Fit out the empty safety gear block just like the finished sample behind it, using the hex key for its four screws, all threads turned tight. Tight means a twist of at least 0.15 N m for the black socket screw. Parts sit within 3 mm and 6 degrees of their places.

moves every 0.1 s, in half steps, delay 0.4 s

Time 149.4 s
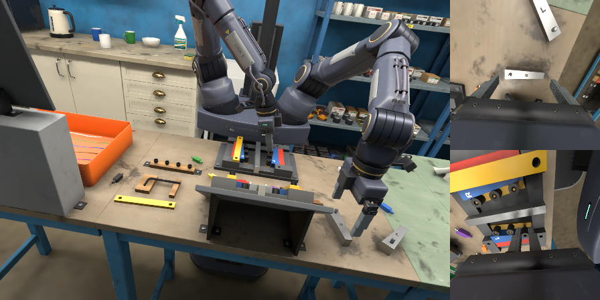C531 R550609442527596493524500597014e483495462 L582605365500600500498500400110e609515432

hold
R500502504
hold
hold
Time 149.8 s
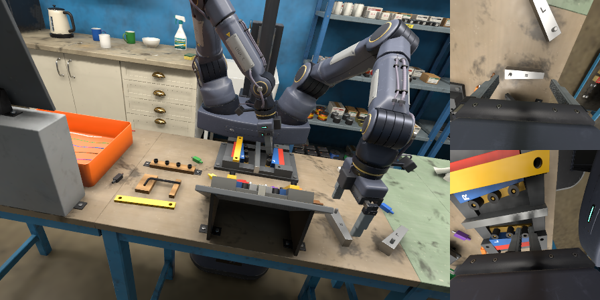C531 R549611442527596493524500597014e485496461 L582605365500600500498500400110e609515432

hold
R498502502500500500510 L498508504
R498502502500502500506 L498520506
L500534506
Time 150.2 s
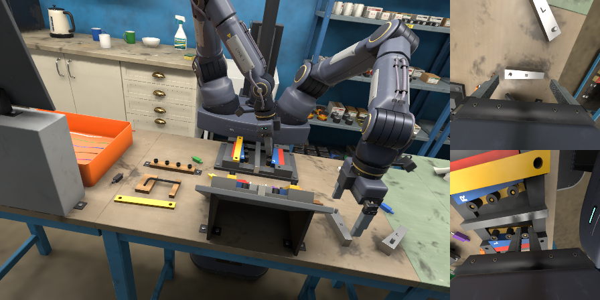C531 R549612442527596493524500597014e485496461 L582605365500600500498500400110e609515432

L500540504
R500500502 L500536502
L498528502
L500514502
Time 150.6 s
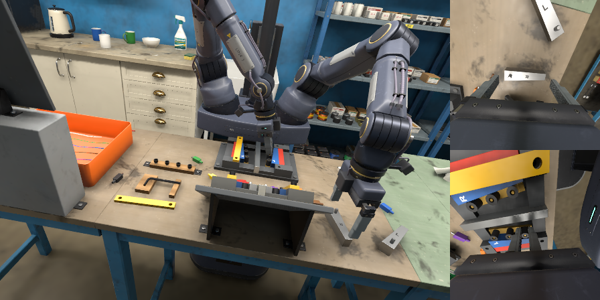C531 R549612442527596493525500597023e485496461 L582609365500600500498500400110e609517431

L500502502
L500498502
L500498502500500500460
L500498502500500500460
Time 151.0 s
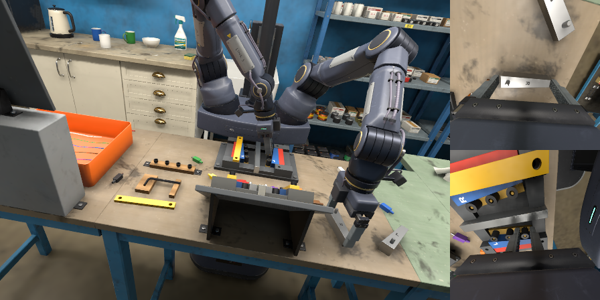C531 R549612442527596493525500597020e486496461 L582615366500600500498500400110e609519429

L498498502500500500460
L498498502
L498498502500500500460
L500498502500500500490
L500498502500500500490
L500498502500500500490
